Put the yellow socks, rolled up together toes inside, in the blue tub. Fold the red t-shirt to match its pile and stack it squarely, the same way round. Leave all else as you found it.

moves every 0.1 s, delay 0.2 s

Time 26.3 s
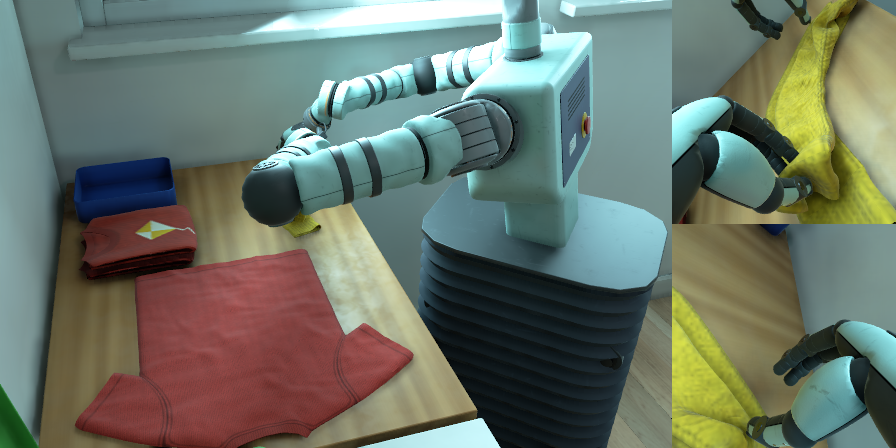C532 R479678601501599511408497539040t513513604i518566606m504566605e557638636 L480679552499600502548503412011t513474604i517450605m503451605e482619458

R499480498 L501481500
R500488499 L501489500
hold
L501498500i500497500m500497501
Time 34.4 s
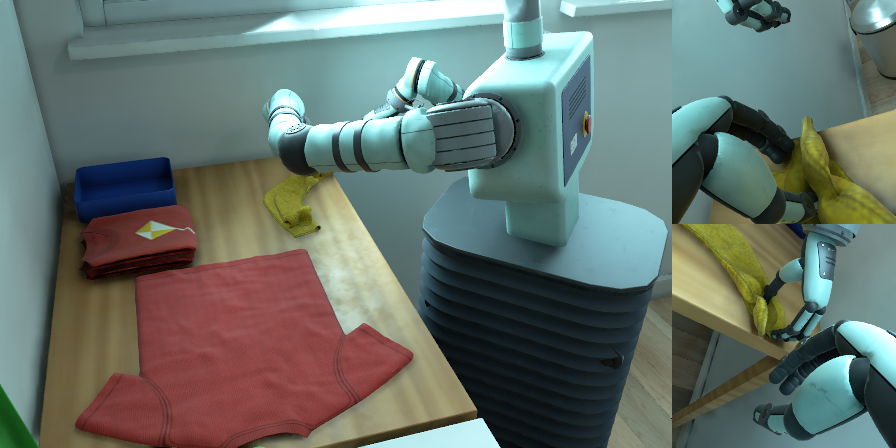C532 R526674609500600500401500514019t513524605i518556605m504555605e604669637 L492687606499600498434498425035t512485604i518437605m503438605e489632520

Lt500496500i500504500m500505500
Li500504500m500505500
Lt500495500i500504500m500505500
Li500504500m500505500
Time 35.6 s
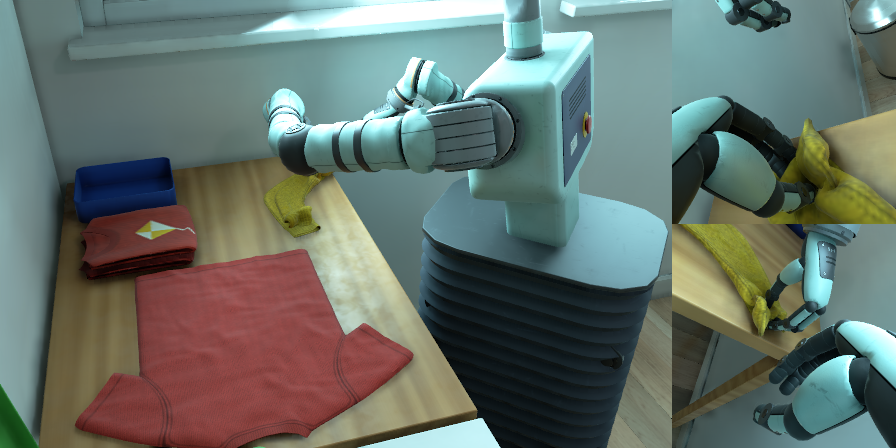C532 R526674609500600500401500514019t513524605i518556605m504555605e604669637 L492687606499600498434498425014t512478605i518449605m503455605e489632520

Li500506500
Li500506499
Li500507498
Lt501494499i500504499m500503499
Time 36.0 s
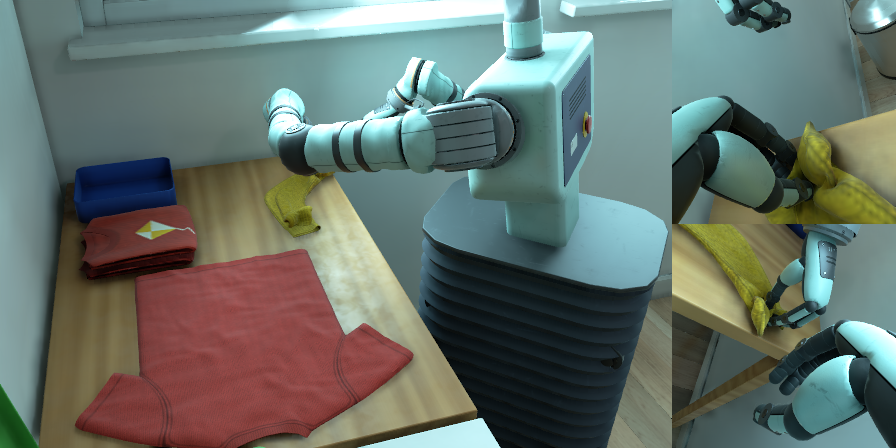C532 R526674609500600500401500514019t513524605i518556605m504555605e604669637 L492687606499600498434498425006t512476605i518454606m503460606e489632520

Lt501487497i499506497m501504497
Lt502481495i499509496m501506497
Lt502481494i499510495m501506496
hold
hold
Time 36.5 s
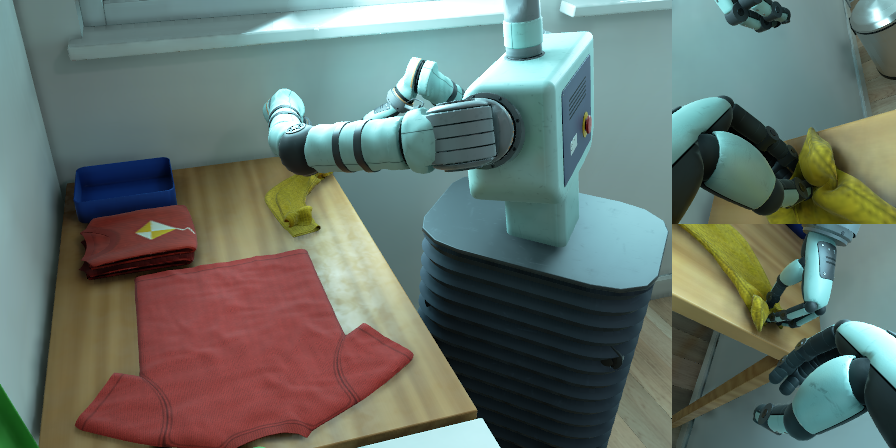C532 R526674609500600500401500514019t513524605i518556605m504555605e604669637 L492687606499600498434498425002t512475605i517459605m504461606e489632520

Lt502482494
L500501498
hold
Li498509496
L500501498
hold
Li496508497
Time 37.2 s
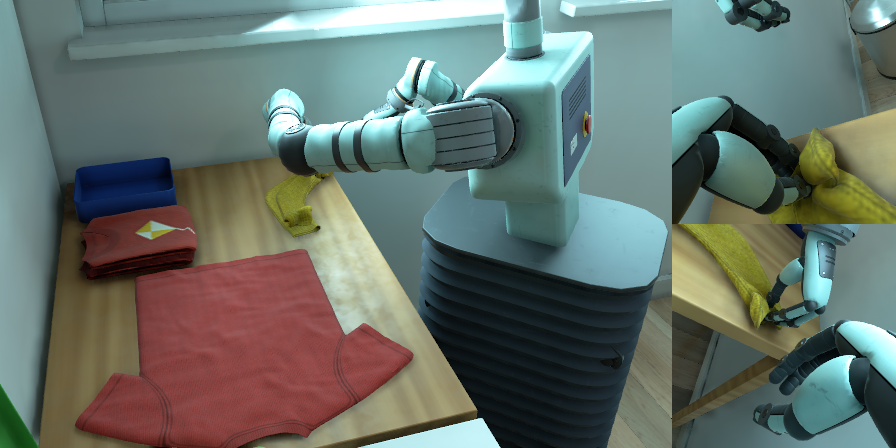C532 R526674609500600500401500514019t513524605i518556605m504555605e604669637 L492687606499600498434498425001t513474605i520460605m506460606e489632520

hold
L500501497t502481494i496509496
Li498510495
hold
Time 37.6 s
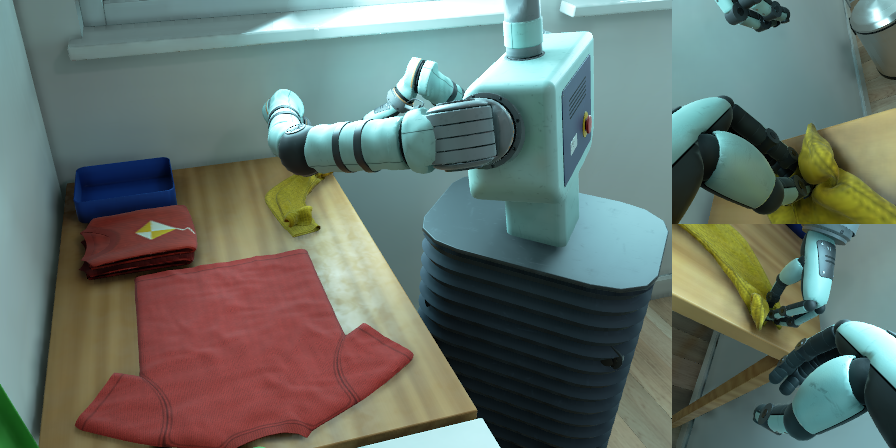C532 R526674609500600500401500514019t513524605i518556605m504555605e604669637 L492687605499600499434498425001t512474604i516460605m505460606e489632519

hold
hold
L499495496504500498500e496500493
L497489494508499496500
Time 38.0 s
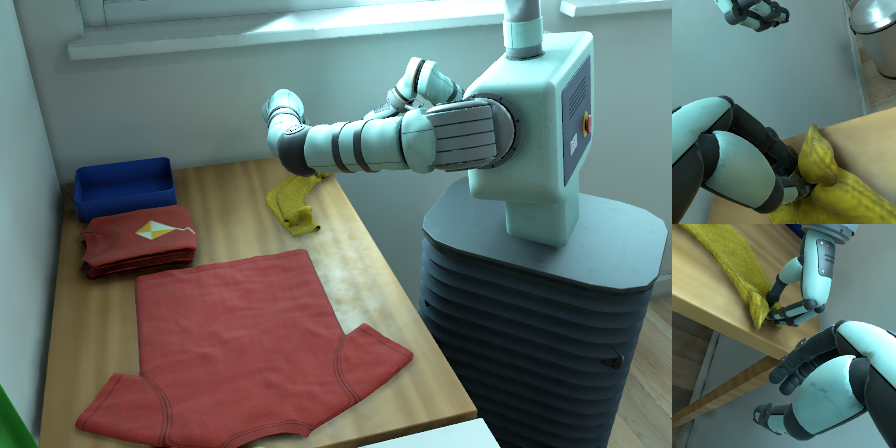C532 R526674609500600500401500514019t513524605i518556605m504555605e604669637 L492687605499600499434498425001t512474605i518460605m506460606e489632519

L496486493509498495500
L497487493510498495500
L497489493511499495500
L497491493510499494500
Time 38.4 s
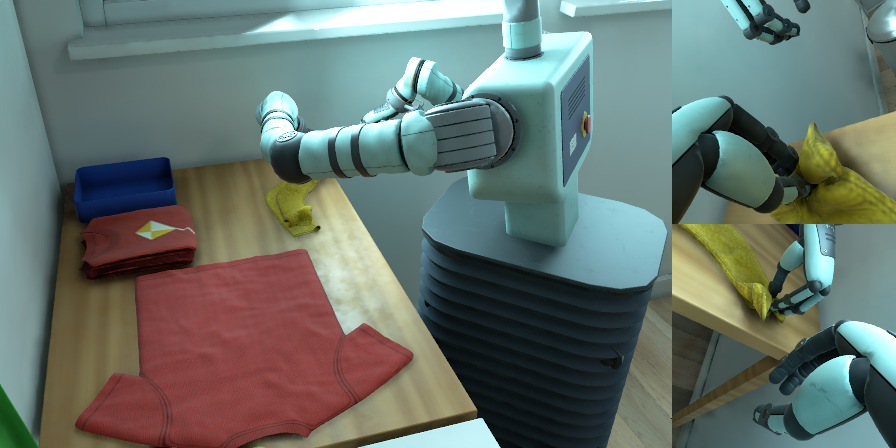C532 R526674609500600500401500514019t513524605i518556605m504555605e604669637 L491683604504599510436510424001t512474605i518460605m506460606e486633514

L496492493510498494500
L495493492511498494500
L496494492512497494500
L496496492511497495500
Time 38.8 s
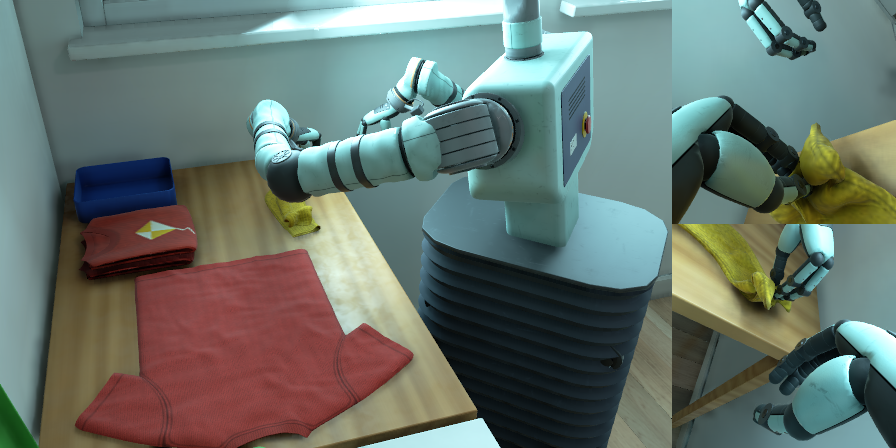C532 R526674609500600500401500514019t513524605i518556605m504555605e604669637 L489679601513595528440530426001t512474605i518460605m506460606e485640503

L498497495507499497500
L500499498
hold
hold
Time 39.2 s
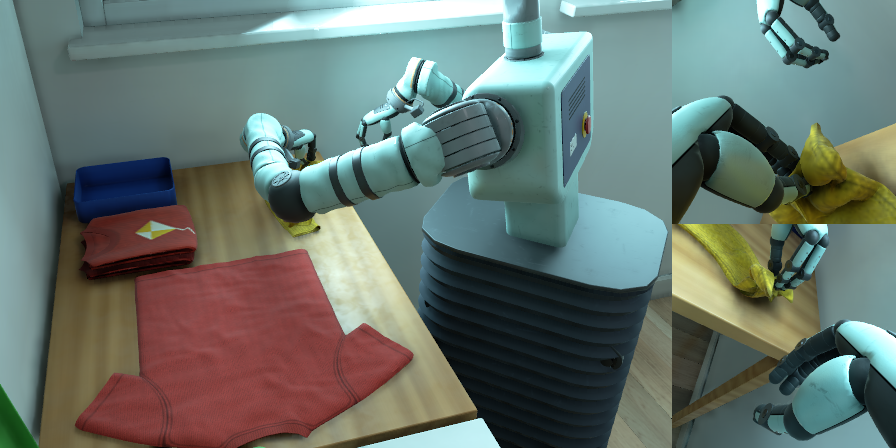C532 R526674609500600500401500514019t513524605i518556605m504555605e604669637 L487678600517591538443541428001t512474605i518460605m506460606e486644498

hold
L501498499
hold
L499499497502499498500
L496499494506499496500
L494499492509499494500
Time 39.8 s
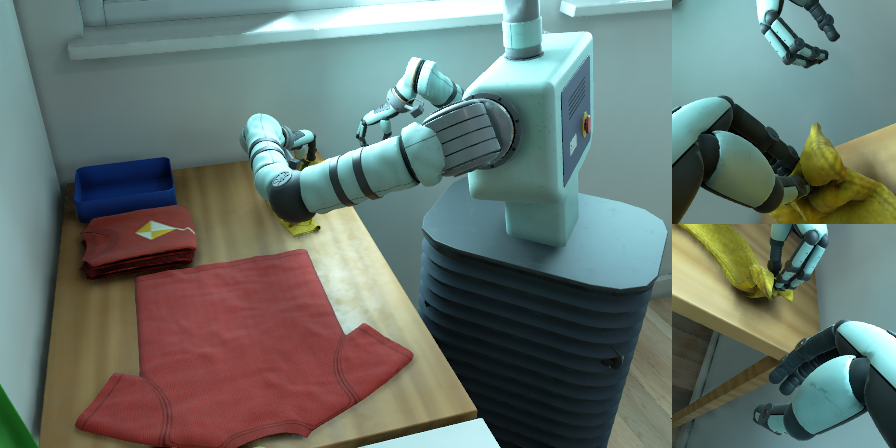C532 R526674609500600500401500514019t513524605i518556605m504555605e604669637 L487678600517591538443541428001t512474605i518460605m506460606e487645498

L494500491509498493500
L494501491508498493500
L494501491508498494500
L495502491508498494500
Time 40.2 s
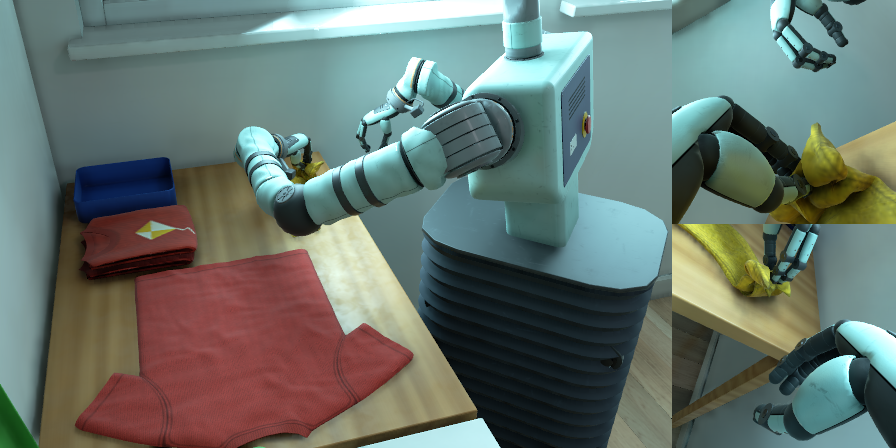C532 R526674609500600500401500514019t513524605i518556605m504555605e604669637 L485678597523585548449553432001t512473605i518460605m506460606e489650495

L495503491508498495500
L495505492508498495500
L495507492508498495500
L497506493505498496500e511513502
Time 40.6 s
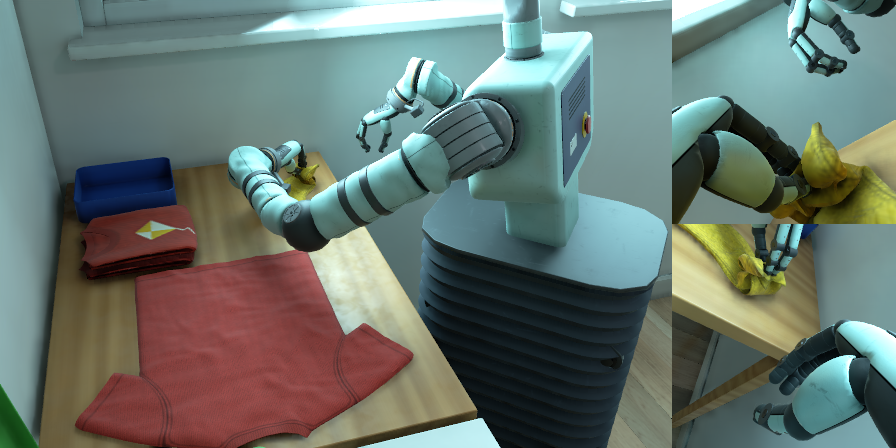C532 R526674609500600500401500514019t513524605i518556605m504555605e604669637 L482679593529575560456566439001t512473605i518460605m506460606e493657491

L499502496502499498500
hold
hold
hold
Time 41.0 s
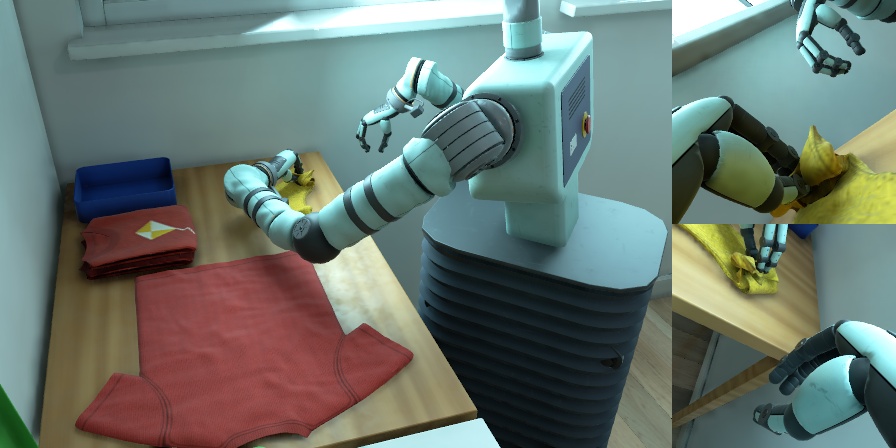C532 R526674609500600500401500514019t513524605i518556605m504555605e604669637 L481682591532569565461572442001t512473605i518460605m506460606e496661491

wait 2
L501498500t502484495i499508497m498506497
L502497500t501493498i500498500m498497499
L502497501499500501500t501503499i500486501m499485499
L502497501t500507500i500482500m500483499
L502496501t500509500i500482499m500485499
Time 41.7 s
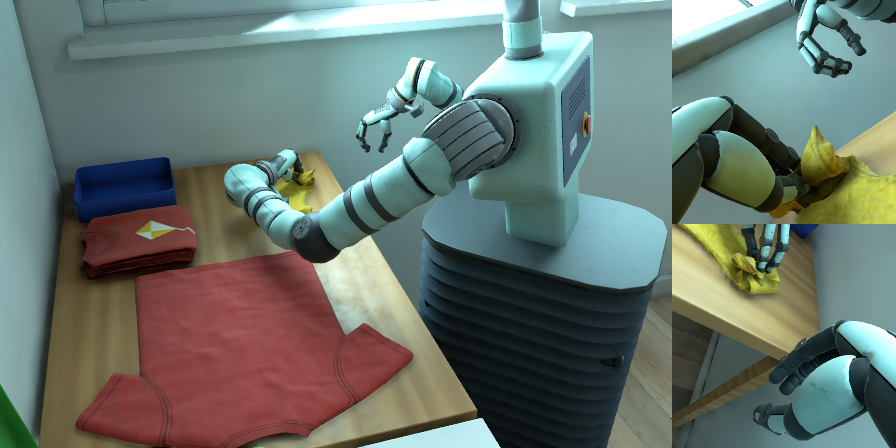C532 R526674609500600500401500514019t513524605i518556605m504555605e604669637 L481681592531570564461571442003t513472604i518457606m503456606e496661492

L502496501499500501500t500506501i500490499m500492500
L502496501i500497500m500497500
L502496501
L502496501
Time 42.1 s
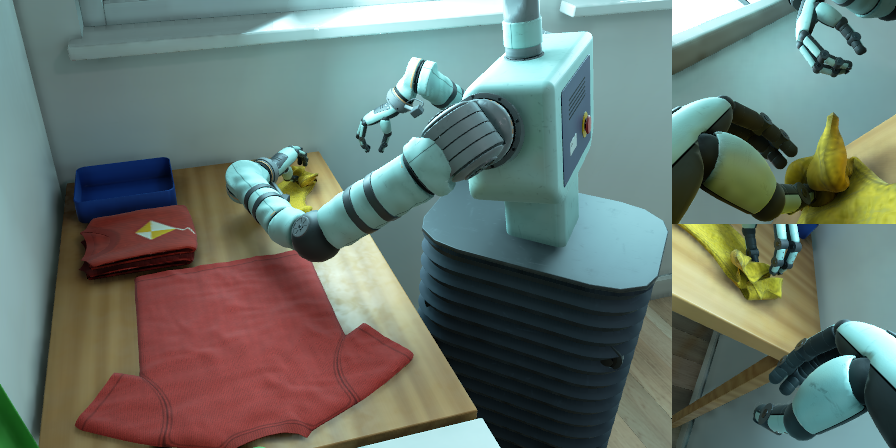C532 R526674609500600500401500514019t513524605i518556605m504555605e604669637 L482681593530571564460570441026t513480604i518441605m503441605e496660492

L502497500499500501500
hold
L501498500500500500500
hold
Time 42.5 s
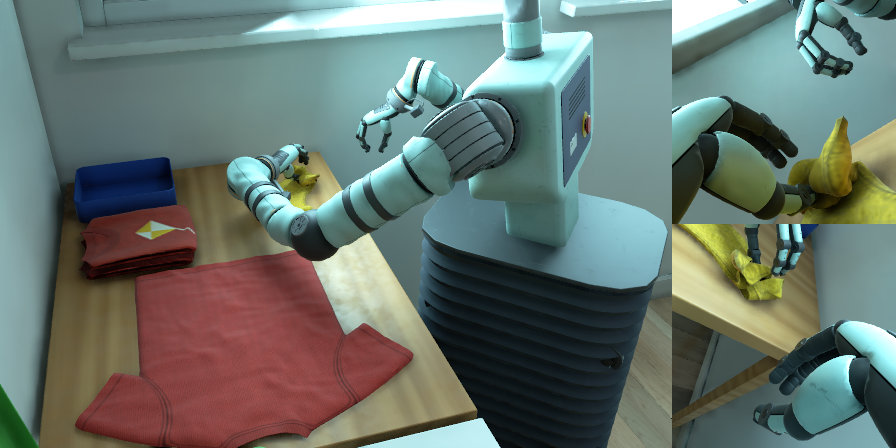C532 R526674609500600500401500514019t513524605i518556605m504555605e604669637 L482680593530572563459569440026t513480605i518441605m504441605e495660491

hold
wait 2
L499494496497500502500t500503500i500496500m500496500
L497489494494500504500t500509500i500491500m500491500
L498488495492501504500t500511500i500489500m500489500
